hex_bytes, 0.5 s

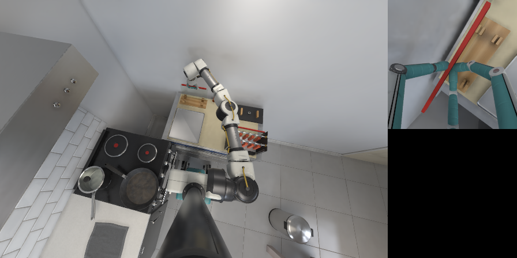R -2 911 736, 8 94 33, -22 34 -92, 1, tips 0 -12 198, 4 3 199, -3 3 199. Camera 1133, 0 93 36, 100 0 0

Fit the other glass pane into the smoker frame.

88A87E4C1800800800BD7800800800800800800800800800
